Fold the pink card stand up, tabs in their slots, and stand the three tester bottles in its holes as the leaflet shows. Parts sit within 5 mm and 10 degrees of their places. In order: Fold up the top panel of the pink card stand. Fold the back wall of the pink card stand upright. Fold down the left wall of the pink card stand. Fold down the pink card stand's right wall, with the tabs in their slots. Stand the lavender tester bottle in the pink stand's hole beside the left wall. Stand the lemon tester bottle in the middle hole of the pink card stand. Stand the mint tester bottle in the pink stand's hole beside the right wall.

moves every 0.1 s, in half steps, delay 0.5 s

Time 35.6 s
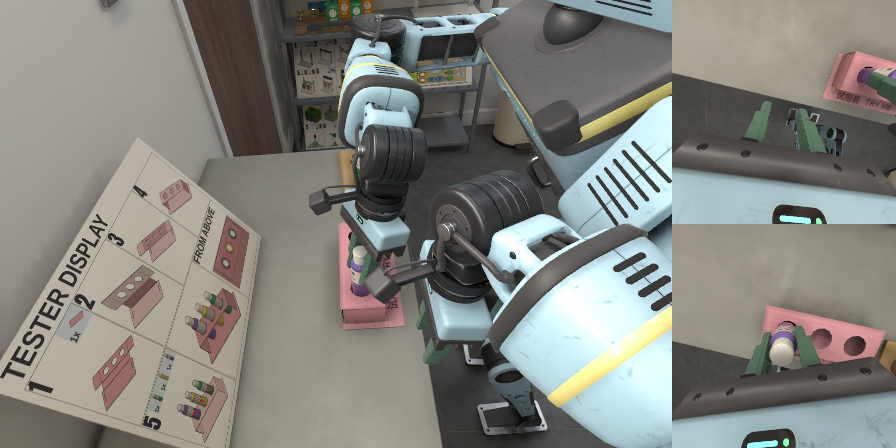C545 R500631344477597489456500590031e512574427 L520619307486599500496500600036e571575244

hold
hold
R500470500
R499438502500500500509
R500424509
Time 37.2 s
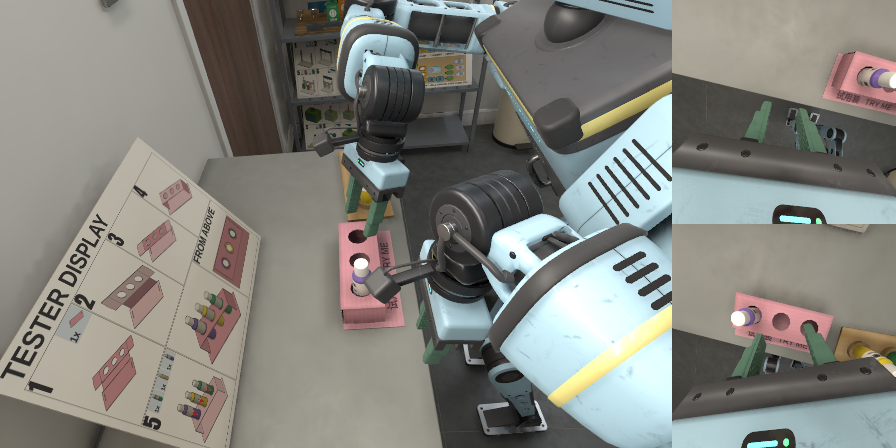C545 R501619366477597488453500588054e509567449 L520619307486599500496500600036e571575244

R507498589500498500500
R507498573501496498500
R504498541
R501500514
hold
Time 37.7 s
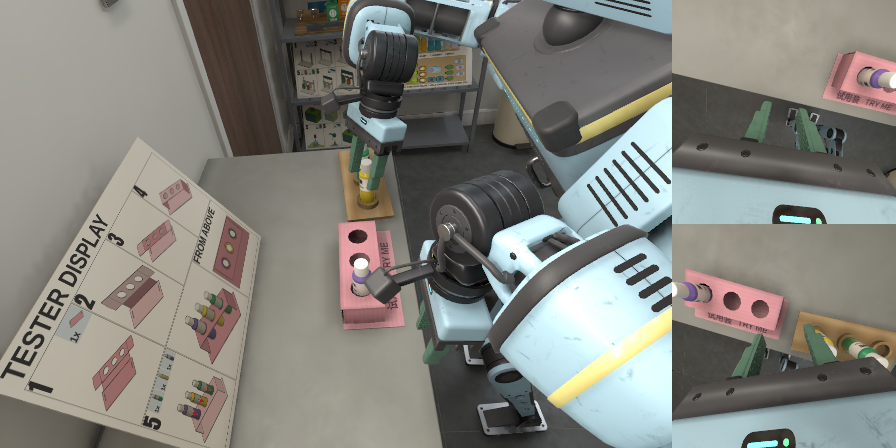C545 R504618393478597487450500587054e514568477 L520619307486599500496500600036e571576244

hold
hold
R498520499
R498542499
R498560499e497526501 Le500500500
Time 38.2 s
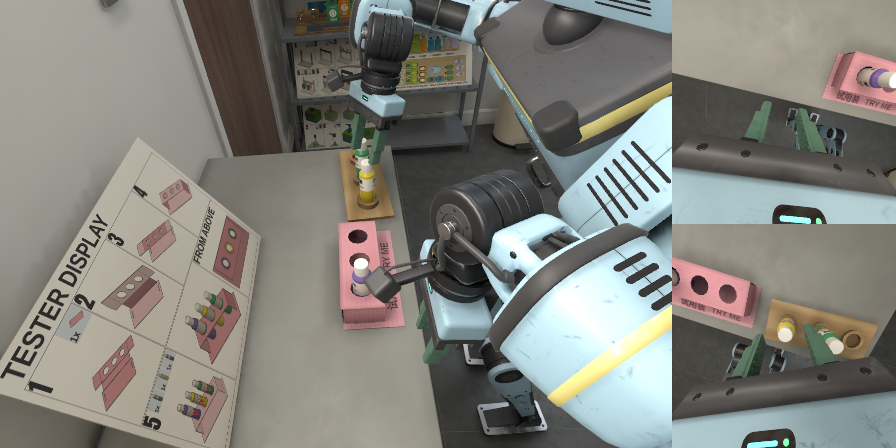C545 R505618409478597486448500585054e521570493 L520619307486599500496500600036e571576244

R497564501
R500558500
R502546501
R500526500
hold
